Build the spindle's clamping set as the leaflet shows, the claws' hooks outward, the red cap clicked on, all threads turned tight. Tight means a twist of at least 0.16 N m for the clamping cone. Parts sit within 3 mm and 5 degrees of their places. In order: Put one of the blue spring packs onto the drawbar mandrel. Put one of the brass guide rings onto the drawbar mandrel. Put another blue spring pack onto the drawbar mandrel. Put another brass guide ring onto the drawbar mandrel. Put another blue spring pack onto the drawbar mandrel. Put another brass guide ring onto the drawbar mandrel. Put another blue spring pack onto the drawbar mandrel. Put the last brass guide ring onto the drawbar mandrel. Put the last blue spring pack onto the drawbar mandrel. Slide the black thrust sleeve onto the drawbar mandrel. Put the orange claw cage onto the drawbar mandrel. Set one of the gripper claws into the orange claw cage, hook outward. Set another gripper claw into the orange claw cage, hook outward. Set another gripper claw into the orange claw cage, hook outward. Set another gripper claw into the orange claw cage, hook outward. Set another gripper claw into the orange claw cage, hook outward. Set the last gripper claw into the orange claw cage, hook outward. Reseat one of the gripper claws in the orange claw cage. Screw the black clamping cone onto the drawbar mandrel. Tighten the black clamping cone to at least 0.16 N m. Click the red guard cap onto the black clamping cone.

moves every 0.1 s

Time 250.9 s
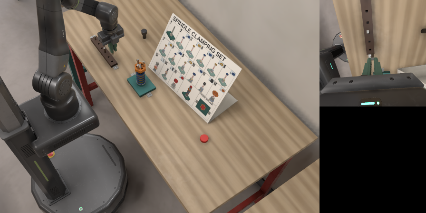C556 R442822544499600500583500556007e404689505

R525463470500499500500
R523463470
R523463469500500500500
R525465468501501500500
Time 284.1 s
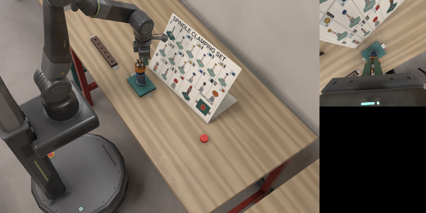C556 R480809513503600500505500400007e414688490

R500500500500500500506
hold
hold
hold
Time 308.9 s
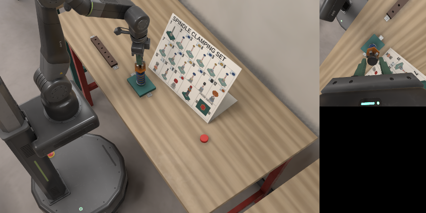C556 R474803513500600500503500600038e408686487

R499500500500445500500
R500500500500445500500
R500500500500445500500
R499500499500445500500
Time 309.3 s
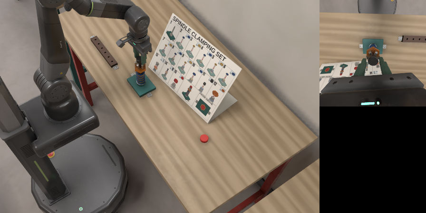C556 R474804513500600500429500570038e408686487

R499499499500445500500
R500499500500445500500
R500500500500445500500
R499500500500445500500
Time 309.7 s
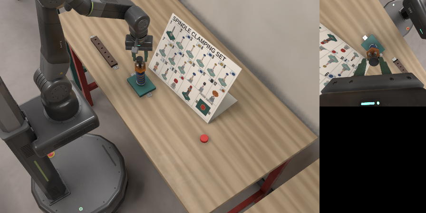C556 R474804513499600500400499496038e408686487

R499499500501445500500
R499499500501445500500
R500500499500445500500
R500500499500445500500
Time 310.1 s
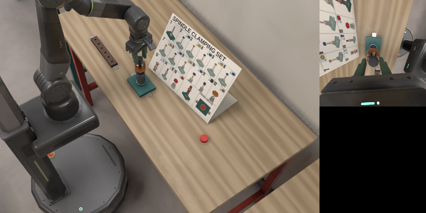C556 R474803513499600500435499424038e408686487

R500500500500445500500
R499499500500445500500
R499499500501445500500
R499500500501450500500
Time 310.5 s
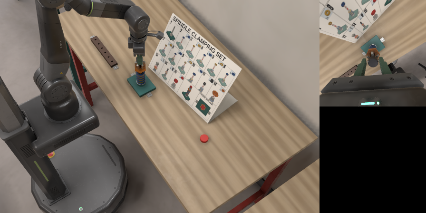C556 R474803513499600500511500401038e408686487

R500500499500470500500
R500500499500490500500
hold
R499499500500500500483
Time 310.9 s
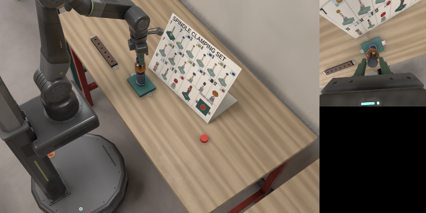C556 R474803513499600500528500404038e408686487

hold
hold
hold
hold
hold
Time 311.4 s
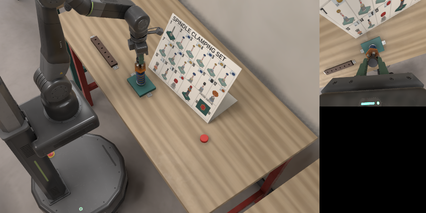C556 R474803513499600500528500404029e408686487

R500500500500505500500
R500500500500525500500
R500500500500545499500
R500500500500554499500
